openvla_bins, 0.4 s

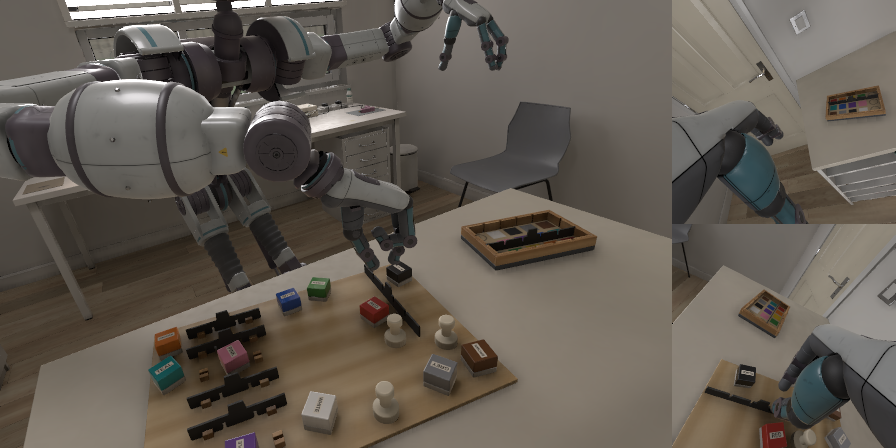R 76 53 607, 17 87 46, 97 -23 8, 4, tips 21 41 153, 24 75 155, 9 54 92. L 341 -414 981, 10 89 44, -70 -26 67, 119, tips 22 14 152, 30 -130 154, 6 -130 154. Camera 425, -10 -89 -44

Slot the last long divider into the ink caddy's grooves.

130 134 133 128 128 128 9 128 128 128 128 128 128 128 128 128 128 128 128 128 128 128 255 128 128 128 128 128 128 128 128 128
